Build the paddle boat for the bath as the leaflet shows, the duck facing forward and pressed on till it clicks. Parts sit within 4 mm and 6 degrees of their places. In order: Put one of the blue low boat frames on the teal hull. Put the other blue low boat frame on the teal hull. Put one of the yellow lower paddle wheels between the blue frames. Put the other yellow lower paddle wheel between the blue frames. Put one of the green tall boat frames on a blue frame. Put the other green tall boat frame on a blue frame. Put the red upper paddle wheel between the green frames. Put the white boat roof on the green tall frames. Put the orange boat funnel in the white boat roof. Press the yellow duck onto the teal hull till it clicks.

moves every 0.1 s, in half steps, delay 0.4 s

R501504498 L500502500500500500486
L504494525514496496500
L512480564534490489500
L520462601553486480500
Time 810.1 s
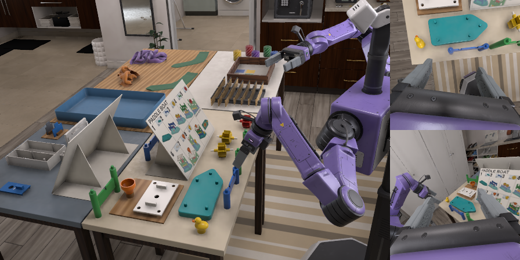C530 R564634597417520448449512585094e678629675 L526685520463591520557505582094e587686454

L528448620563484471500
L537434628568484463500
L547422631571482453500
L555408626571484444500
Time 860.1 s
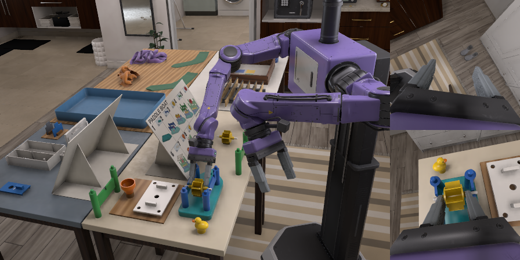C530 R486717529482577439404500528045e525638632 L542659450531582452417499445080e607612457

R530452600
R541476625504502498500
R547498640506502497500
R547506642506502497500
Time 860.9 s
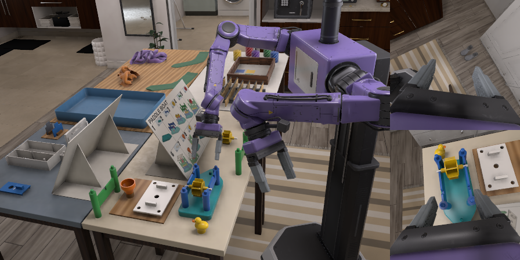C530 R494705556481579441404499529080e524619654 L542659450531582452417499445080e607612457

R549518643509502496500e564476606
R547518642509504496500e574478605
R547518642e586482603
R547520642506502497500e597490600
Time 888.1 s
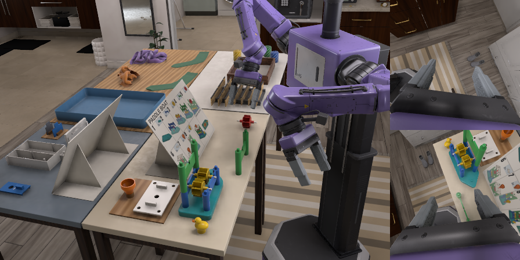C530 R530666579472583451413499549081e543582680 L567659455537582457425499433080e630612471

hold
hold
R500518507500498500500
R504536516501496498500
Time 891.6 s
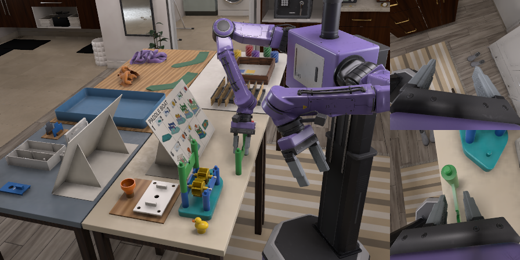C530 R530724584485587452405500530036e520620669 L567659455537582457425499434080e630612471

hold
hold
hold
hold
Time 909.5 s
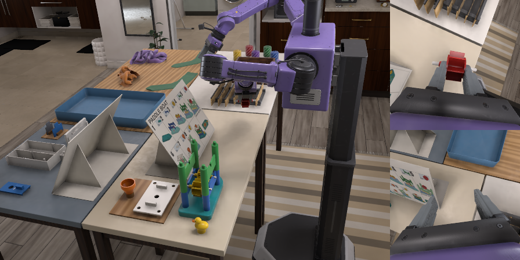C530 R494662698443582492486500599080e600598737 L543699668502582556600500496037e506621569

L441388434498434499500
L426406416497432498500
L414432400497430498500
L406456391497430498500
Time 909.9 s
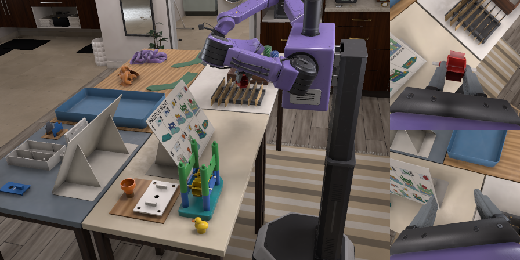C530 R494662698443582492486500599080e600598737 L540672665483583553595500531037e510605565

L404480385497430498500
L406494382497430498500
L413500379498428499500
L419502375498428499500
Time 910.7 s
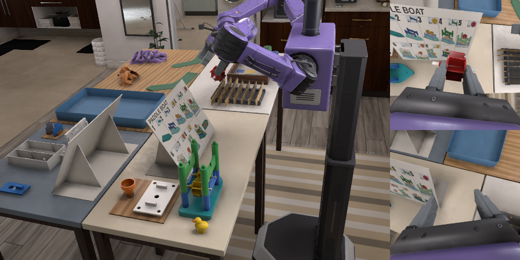C530 R494662698443582492486500599080e600598737 L511651630451584522539499592037e519593537

L457504353498430499500
L465502348498430499500
L475504347498430499500
L482508347498432499500
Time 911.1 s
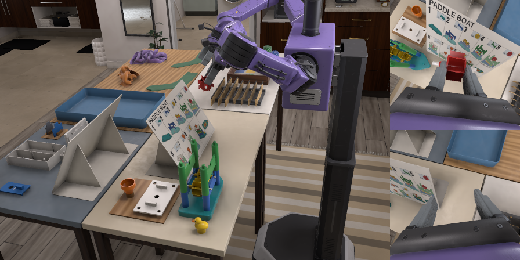C530 R494662698443582492486500599080e600598737 L498651606447585498495499600037e524594524

L485522349498436499500
L489540355498438496500
L491566368498442496500e535576446
L493590383499444497500e526586459
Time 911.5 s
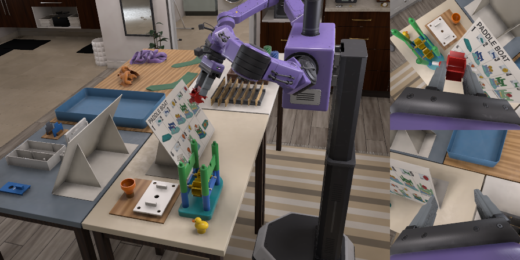C530 R494662698443582492486500599080e600598737 L491651579454586477454499589037e532599510

L495614407498450499500
R500502500 L499626430498454499500
L501626454498462499500
L502614473498468499500
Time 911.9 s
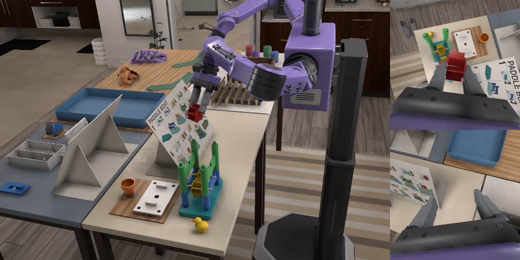C530 R495662698443582492486500599080e600598737 L488657553467586462424499565037e541611497

L502590489500478500500
L500564496500486500500
L501536498
hold
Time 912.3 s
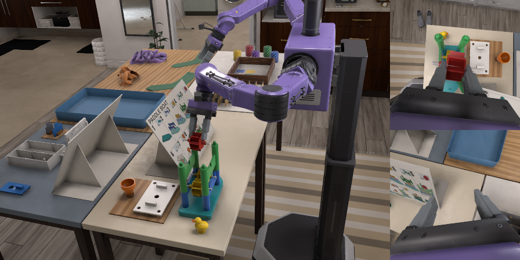C530 R494662698443582492486500599080e600598737 L488678539480587454408500539037e543623493

L502506501
hold
hold
hold
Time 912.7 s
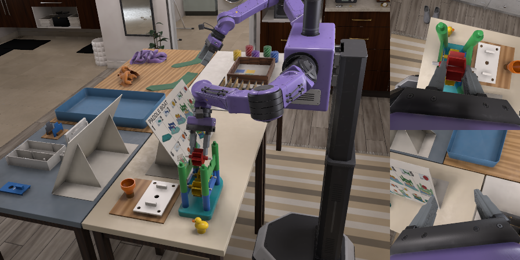C530 R494662698443582492486500599080e600598737 L488690537486586452404501529037e540623495

hold
L500504500
L499510502
L499514502
L499516502
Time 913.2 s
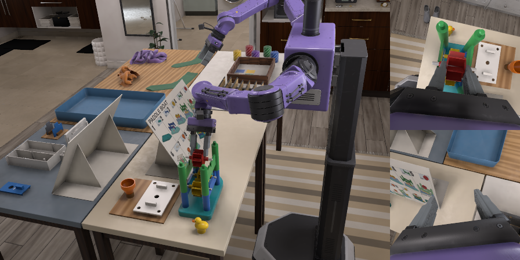C530 R494662698443582492486500599080e600598737 L488691537486586452404500529037e540624495

L499516502
L499516502
L500514500
L500514500
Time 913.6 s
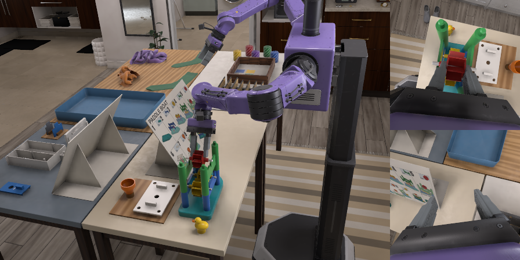C530 R495662698443582492486500599080e600598737 L488692537486586452404500529037e539623496

L499512502
L499514502
L499514502
L500514500
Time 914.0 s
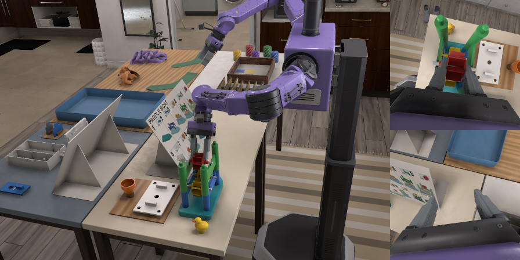C530 R494662698443582492486500599080e600598737 L488695537486586452404500529037e538624496

L500512500
L500512500
hold
hold
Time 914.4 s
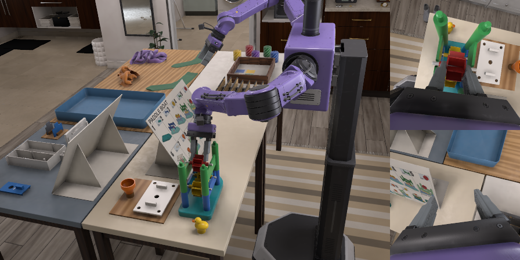C530 R494662698443582492486500599080e600598737 L488697538486586452404500529037e538624496

hold
hold
L500502500500500500510
L500502500500500500508
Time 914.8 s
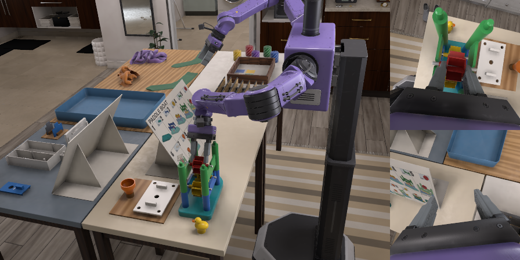C530 R494662698443582492486500599080e600598737 L488698537486586452404500529037e537624497

hold
L499502502
hold
hold
hold
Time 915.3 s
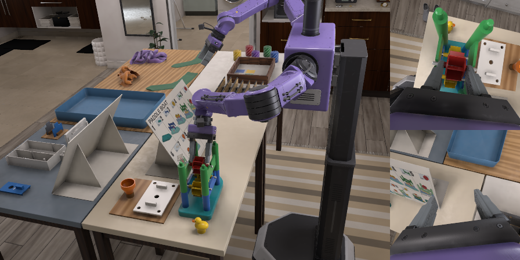C530 R494662698443582492486500599080e600598737 L488698537486586452404500529045e537624497

L500486504
L499468509500502500535
L487442518502510501500
L467428525503522499500
L434440527504540498500
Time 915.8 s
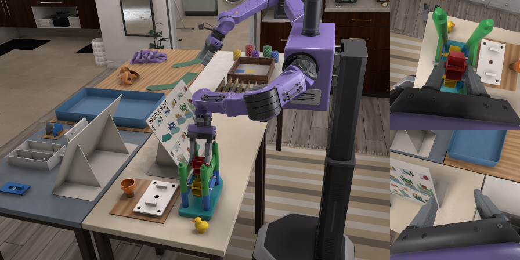C530 R494662698443582492486500599080e600598737 L488698538486586452404500529045e537624497

L408468523505554496500
L397492519506564497500
L400506517506568497500
L410520515506568497500
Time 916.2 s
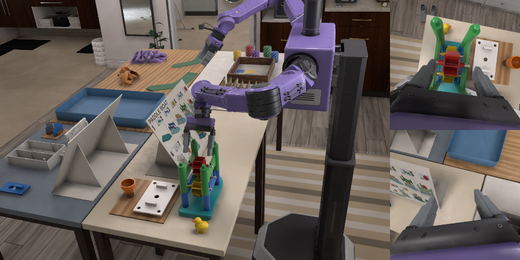C530 R495662698443582492486500599080e600598737 L486689540482587454406500535080e538622497

L422534515505570496500
L436550514506570494500
L446564513506570494500
L459574511506568494500
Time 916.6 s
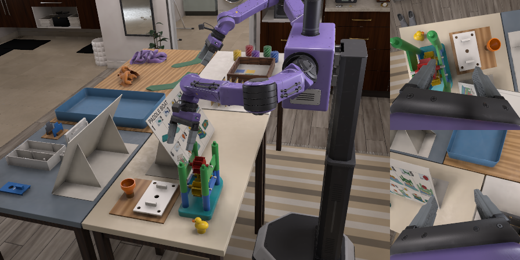C530 R494662698443582492486500599080e600598737 L469685544470589465425501567080e536619499

L466582511503568495500
L476590509503568495500
L482594508501566494500
L489594507501560494500
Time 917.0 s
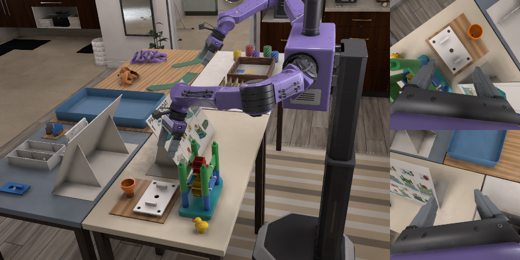C530 R495662698443582492486500599080e600598737 L456692547463591483461501592080e534621500

L493590505500552496500
L498574503502538497500
L499556502501524498500
L502532501
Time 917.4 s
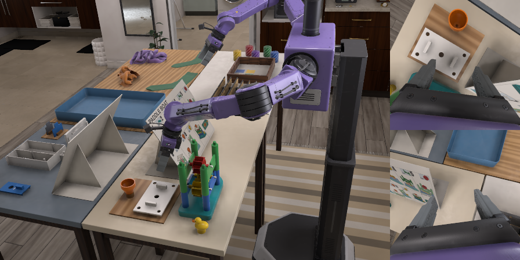C530 R495662698443582492486500599080e600598737 L451707549463593500502501600080e531624501

L502516501500504500500
hold
hold
hold
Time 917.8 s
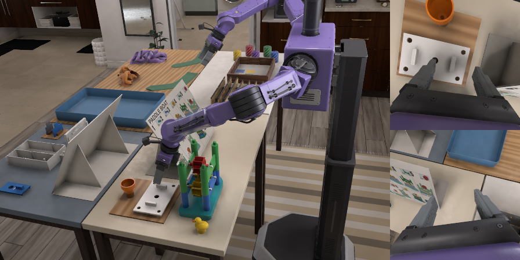C530 R494662698443582492486500599080e600598737 L449720550467594510528500596080e527627505

L497516498500500500460
L495530497500500500460
L492544498500502500473
L491548499
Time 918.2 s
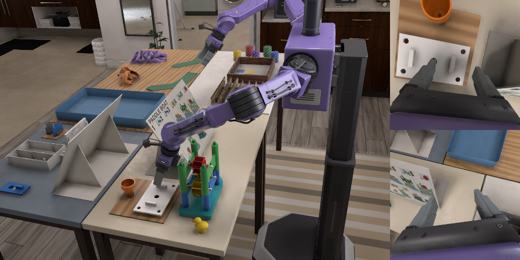C530 R494662698443582492486500599080e600598737 L450722550467594510530500595080e527627505

L493542500
L496530500
L498516499
hold
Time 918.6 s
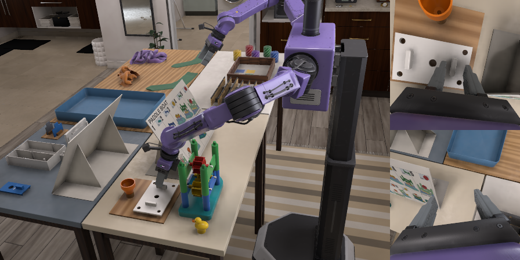C530 R495662698443582492486500599080e600598737 L449727550468594511531500595036e525628507

hold
L500502500500500500464
hold
hold
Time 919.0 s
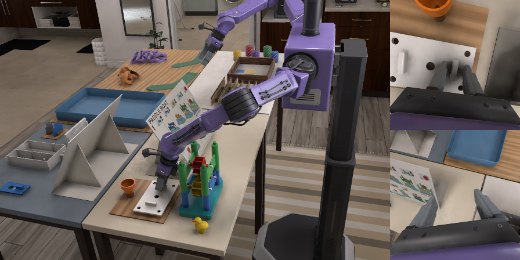C530 R494662698443582492486500599080e600598737 L448732550467594511531500595036e522631509

hold
hold
hold
L500484500
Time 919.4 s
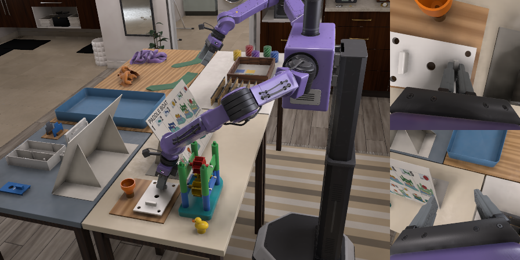C530 R494662698443582492486500599080e600598737 L448732550467594511531500595011e522631509

L498462499
L497426501
L500396500
L502372501500498500500
L504362500
L509358501
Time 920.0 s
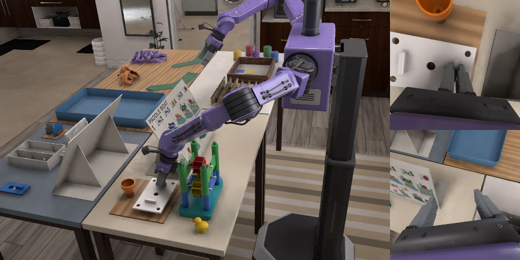C530 R494662698443582492486500599080e600598737 L448728549467594511531500595011e523629508

L518358501
L534362501498500499500
L553370500
L583392499498498499500
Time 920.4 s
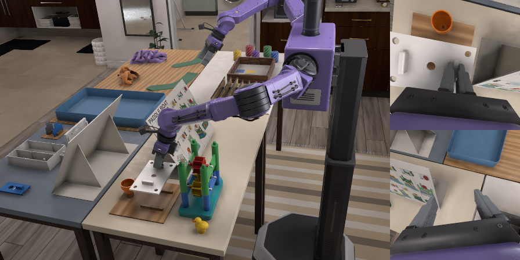C530 R494662698443582492486500599080e600598737 L448705549467594511530500595011e531624502

L608420500
L630458498
L636488500e581606475
L626516498e582596485
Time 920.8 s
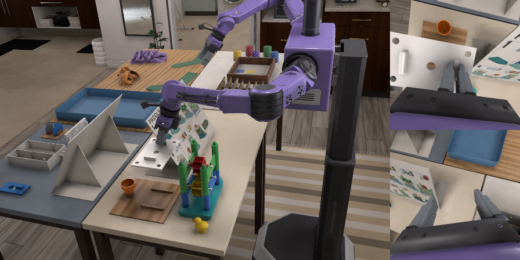C530 R494662698443582492486500599080e600598737 L455680549467594510530500595011e540623495

L605532498499498497500e575574494
L570538499
L539538500
L516526500
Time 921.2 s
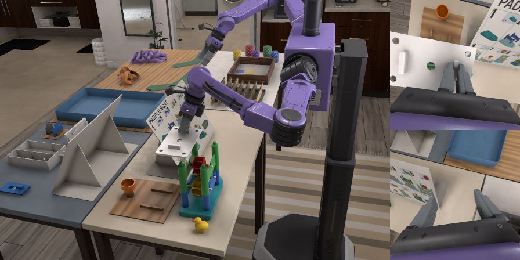C530 R495662698443582492486500599080e600598737 L478672549466594511529500596011e554640489

L504514500
hold
hold
hold
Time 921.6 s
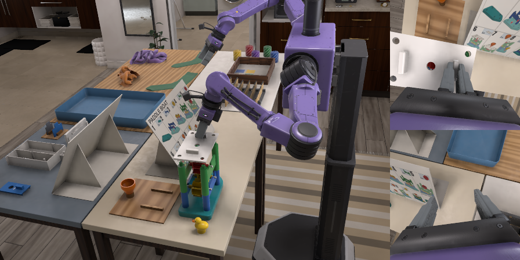C530 R495662698443582492486500599080e600598737 L490678549467594510529500596011e566652488

hold
L500506500497500501500
L500512500
L500514500
L500514500
L501514498
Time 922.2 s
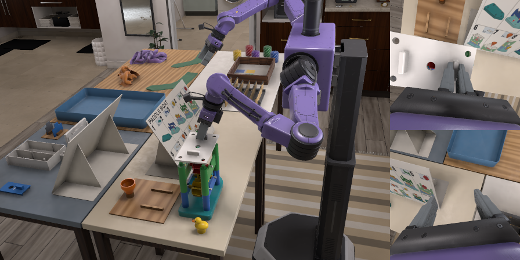C530 R494662698443582492486500599080e600598737 L490679549467594510529500596011e567652488

L501516498
L500514500
L500514500
L500512500
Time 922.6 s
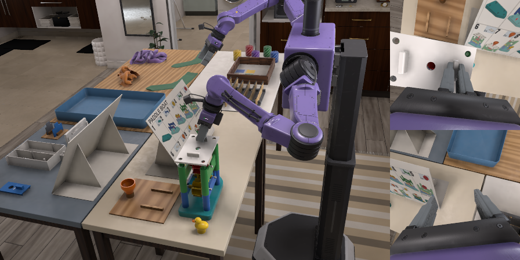C530 R494662698443582492486500599080e600598737 L490681549467594509529501596011e567652488

L500514500
L500514500
L500514500
L500512500
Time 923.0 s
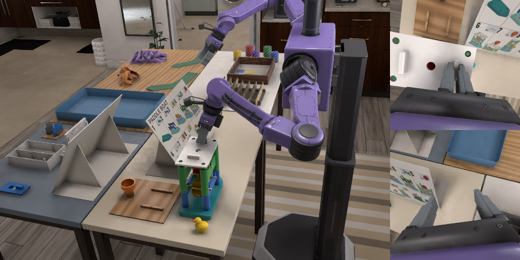C530 R494662698443582492486500599080e600598737 L490683549467594509529501596011e568653488

L500510500
hold
hold
hold
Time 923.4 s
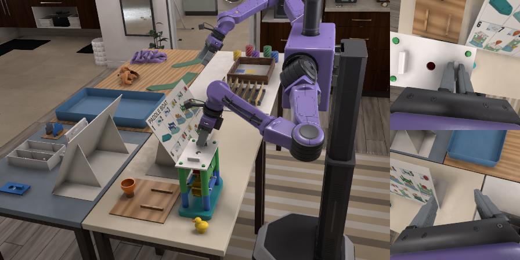C530 R494662698443582492486500599080e600598737 L490685549467594509529501596011e569653488

L500504500
L500502500500500500515
hold
hold
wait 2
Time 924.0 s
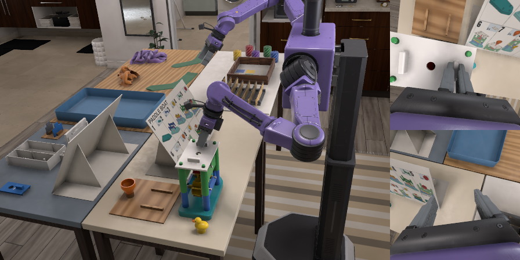C530 R495662698443582492486500599080e600598737 L490686549467594510529500596011e569654488

hold
L503486499
L501470498
L479460500501496503500
L450466499501492503540
L409492498501484505540
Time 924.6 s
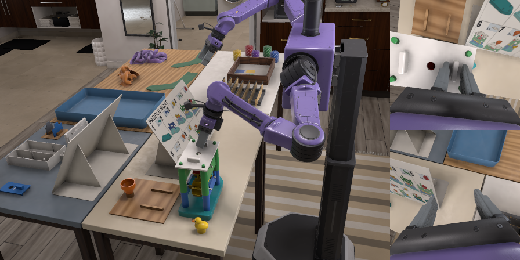C530 R494662698443582492486500599080e600598737 L490686549467594510529500596026e569654488

L380522500501478510540
L364544500504472514500
L362552499503468515500
L364556496502466517500
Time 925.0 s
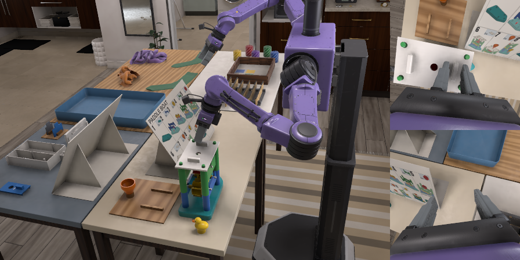C530 R495662698443582492486500599080e600598737 L487680549466594509527500596040e565651488

L365558494501464519500
L368562498501466519500
L369568499501466519500
L375578500499468518500
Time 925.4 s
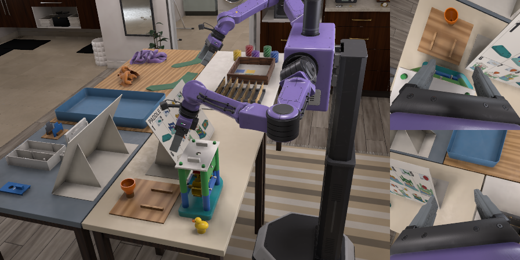C530 R494662698443582492486500599080e600598737 L464685549459591504510500599080e549633490

L385586499499470518500
L409586498499476513500
L433582496498482511500
L461568496498490508500
